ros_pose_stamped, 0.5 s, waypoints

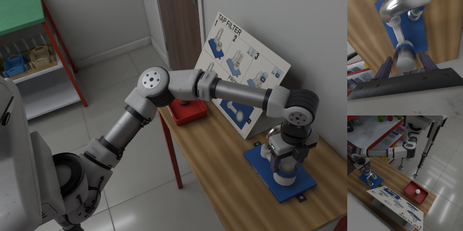R 794 -165 119, 1 1 -100, 99 -16 1, 70. Camera 394 -480 840, 21 66 -72, 89 -44 -14
pose: {position: {x: 0.7940, y: -0.1649, z: 0.1188}, orientation: {x: 0.762, y: 0.648, z: 0.005, w: 0.001}}
gripper: {position: 0.0705}

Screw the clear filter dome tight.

pose: {position: {x: 0.7941, y: -0.1652, z: 0.1193}, orientation: {x: 0.790, y: 0.613, z: 0.005, w: 0.001}}
gripper: {position: 0.0470}
